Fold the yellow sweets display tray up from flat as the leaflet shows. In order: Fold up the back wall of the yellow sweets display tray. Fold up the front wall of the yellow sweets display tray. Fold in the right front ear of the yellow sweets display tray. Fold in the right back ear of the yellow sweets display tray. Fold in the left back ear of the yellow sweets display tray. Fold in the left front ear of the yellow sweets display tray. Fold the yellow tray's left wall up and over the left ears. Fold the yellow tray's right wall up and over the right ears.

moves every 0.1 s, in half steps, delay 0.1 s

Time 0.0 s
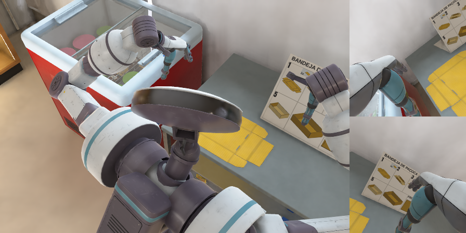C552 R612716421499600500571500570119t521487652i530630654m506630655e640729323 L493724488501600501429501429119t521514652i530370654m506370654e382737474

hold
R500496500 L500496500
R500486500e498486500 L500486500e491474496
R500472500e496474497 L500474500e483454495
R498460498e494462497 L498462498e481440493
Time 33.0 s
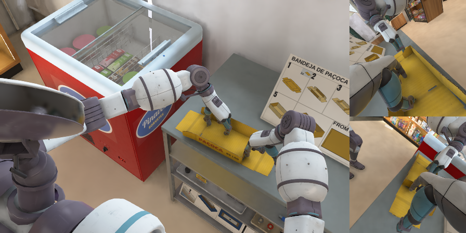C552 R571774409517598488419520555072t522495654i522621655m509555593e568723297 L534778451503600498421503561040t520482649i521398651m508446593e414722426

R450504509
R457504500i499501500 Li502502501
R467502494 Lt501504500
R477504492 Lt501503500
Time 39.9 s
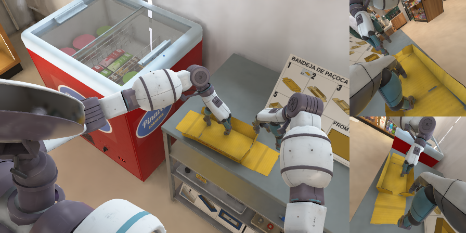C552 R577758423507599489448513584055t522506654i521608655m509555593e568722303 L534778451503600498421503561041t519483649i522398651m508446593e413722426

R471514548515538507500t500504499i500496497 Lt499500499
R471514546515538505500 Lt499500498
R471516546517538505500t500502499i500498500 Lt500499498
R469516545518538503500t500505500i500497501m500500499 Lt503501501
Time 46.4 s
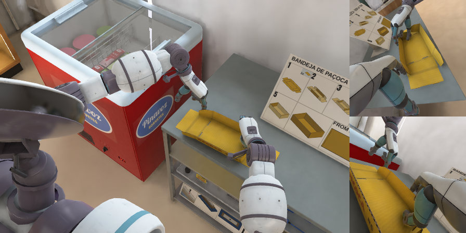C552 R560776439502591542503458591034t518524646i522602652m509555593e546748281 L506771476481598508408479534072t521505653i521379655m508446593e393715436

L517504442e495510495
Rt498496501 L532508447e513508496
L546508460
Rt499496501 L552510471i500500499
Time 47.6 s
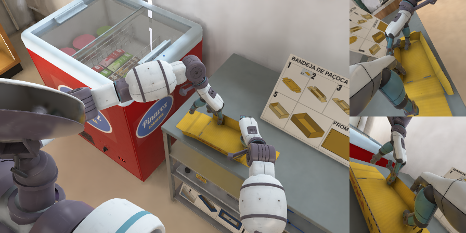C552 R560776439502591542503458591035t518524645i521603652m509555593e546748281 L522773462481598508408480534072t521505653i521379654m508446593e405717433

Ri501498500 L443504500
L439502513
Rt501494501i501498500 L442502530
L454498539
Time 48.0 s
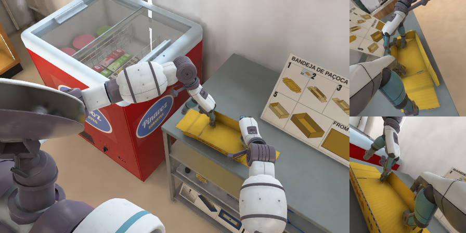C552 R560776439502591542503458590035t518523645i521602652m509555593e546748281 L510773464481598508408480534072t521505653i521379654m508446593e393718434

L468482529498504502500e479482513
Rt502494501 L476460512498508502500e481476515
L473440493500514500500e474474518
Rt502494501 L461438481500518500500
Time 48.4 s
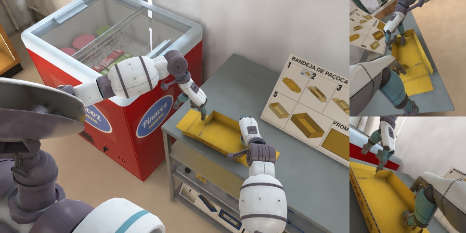C552 R561777439502591542503457590035t519523645i522601652m509555593e546748281 L505768468481598508410480537072t521505653i521379654m508446593e389714437

Rt502493502i500501500 L444452459500524502500
L436472440498526502500
Rt503492502 L435492421498522502500
Rt503492501 L444504419498514502500
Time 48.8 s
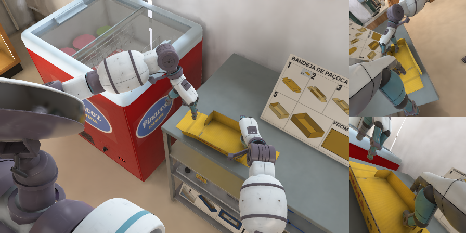C552 R561776439502590543503457590035t519523645i522602652m509555593e547748281 L492759457483598512418479553072t521505653i521379654m508446593e376714437

L459528432
Rt504491501 L474550453498502502500
Rt504491501 L488564476
L499558494
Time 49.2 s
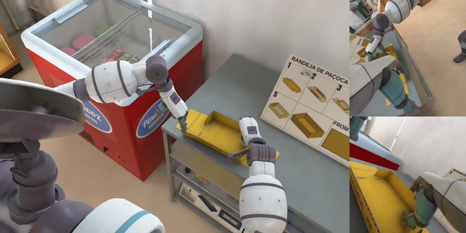C552 R561776439502590543503457590036t520522644i522602652m509555593e547748281 L486767446483598512419479555072t521505653i521379654m508446593e368719434

Rt504490502 L504538503
hold
Rt505489502
Rt505489501
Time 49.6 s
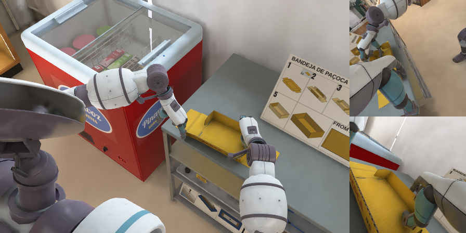C552 R561776439502590543503457590037t520521645i522602652m509555593e547748281 L486771447483598512419479555072t521505653i521379654m508446593e369721433

Rt505488501
Rt505488501 L500502500
hold
Rt504488501 L500500498
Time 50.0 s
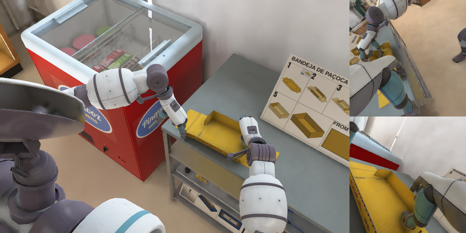C552 R561776439502590543503457590039t521519644i522602652m509555593e547748281 L486772446483598512419479555072t521505653i521379654m508446593e368721433

Rt504487501
Rt504486501 L500500500
Rt504486501
Rt503484501
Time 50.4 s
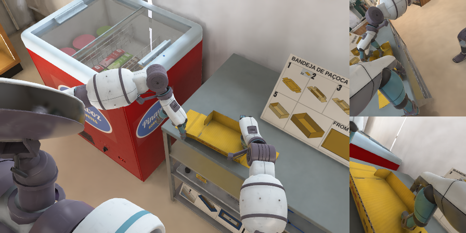C552 R561776439502590543503457590040t522518644i522602652m509555593e547748281 L486771446483598512419479555072t521505653i521379654m508446593e368721433

Rt503483501
Rt503485500
Rt503483500
Rt502486500
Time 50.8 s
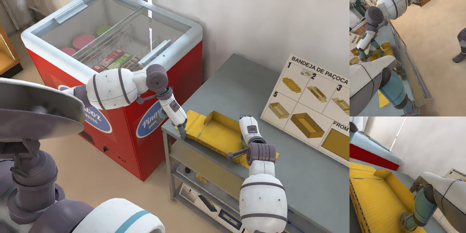C552 R561776439502590543503457590044t522514644i522602652m509555593e547748281 L486771446483598512419479555072t521505653i521379654m508446593e368721433

Rt502488500
Rt502487501
Rt502484501 L503500505
Rt501485501 L509502520e511490508
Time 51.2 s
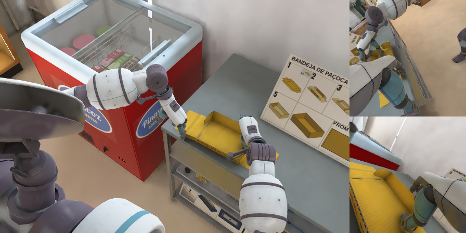C552 R561776439502591542503457590044t522514644i522602652m509555593e547748281 L486771446483598512419479555072t521505653i521379654m508446593e368721433

Rt501488500 L518504538500502500500
Rt501489500 L528496546
Rt501488500 L539488544
R498518498502494502500 L549484533i500500501
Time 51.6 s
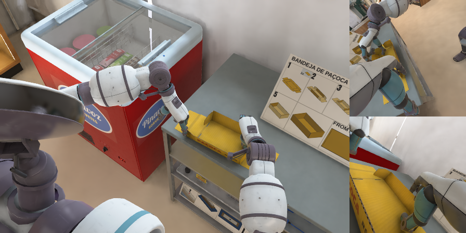C552 R560776439502591542503458591044t522514644i522602652m509555593e547748281 L491771454483598512420479556072t521505653i522379654m508446593e375718435

R496518499502488502500t501485501 L557488522
R498520500500486502500t501485501 L564494505
R496520497500488502500t500488501 L565498489
R496522497500488500500t500489501 L558504474
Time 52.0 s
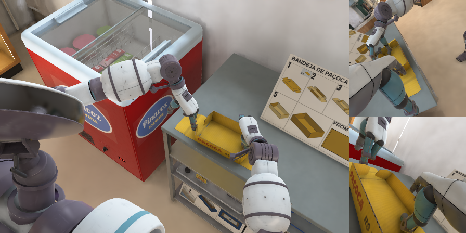C552 R560776439499591542496458591045t522513644i522602652m509555593e552744282 L502769456483598512420479556072t521505653i522379655m508446593e387717435

R496522497502486500500 L547510466
R498522498502486502500t500488501 L533516461i499500499
R498522498502488502500 L523518462
Rt500485501 L512518466
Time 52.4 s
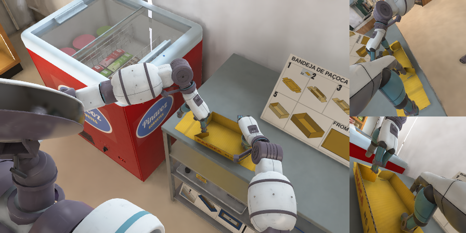C552 R559776439495591542488458590044t522514644i522602652m509555593e556740282 L510771448483598512420479556071t521505653i521380655m508446593e393720433

Rt499488501i499499500 L505514474
Rt499487501 L502508486i500499500
Rt499488501 L502504500
Rt500485501 L500498524i501499500
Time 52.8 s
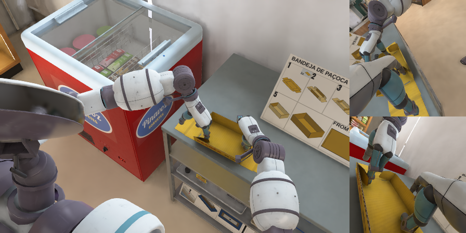C552 R559776439495591542487458590044t522514644i521602652m509555593e556740282 L510773444483598512420479556072t521505653i521379654m508446593e392721432

Rt499488501 L494494546i501500500
Rt499487501 L480490557e489478514
Rt499488501i501500500 L466494555e475482514
Rt499485501 L452500542e460490509
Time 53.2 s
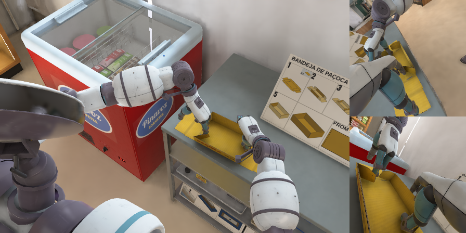C552 R559776439495591542487458590044t522514644i521602652m509555593e556740282 L506771454483598512420479556072t521505653i521379654m508446593e390718434

Rt499488501 L447506523e451500503
Rt499486501 L445498500
Rt499488501 L448490472
Rt499485501i500500499 L457486445
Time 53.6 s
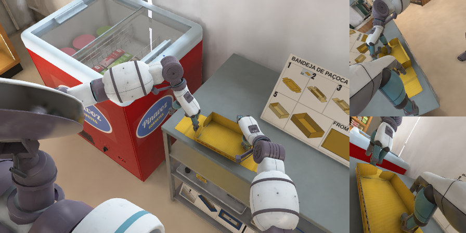C552 R559776439495591542487458590044t522514644i522602652m509555593e556740282 L496770456483598512420479556072t521505653i522379654m508446593e379718435

Rt499488501 L470488428
Rt499486501 L503492427
Rt499488501 L536494437
Rt500485501 L558500458
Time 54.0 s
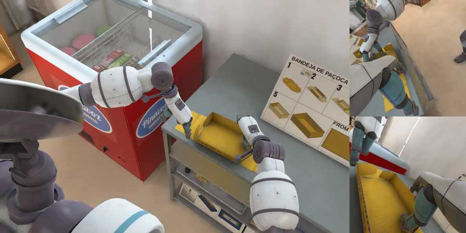C552 R559776439495591542487458590044t521514644i522602651m509555593e556740282 L494767441484598513420479556072t521505653i522379654m508446593e376721433

Rt500488501i500500501 L561502478
Rt500486501 L547500498
Rt499487501 L531498510
Rt499484501 L519498518
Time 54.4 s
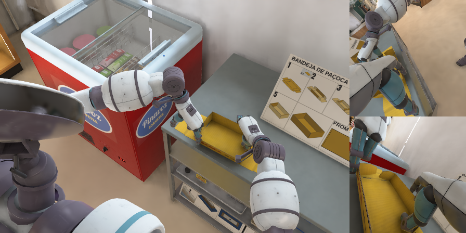C552 R559776439495591542487458590044t522514644i521603652m509555593e556740282 L503767438483598512420479556072t521505653i522379654m508446593e385721433

Rt499487501 L511500516
R500524500t499486501 L503502505
Rt499487501 L497502493i499500500
Rt499484501 L490502488
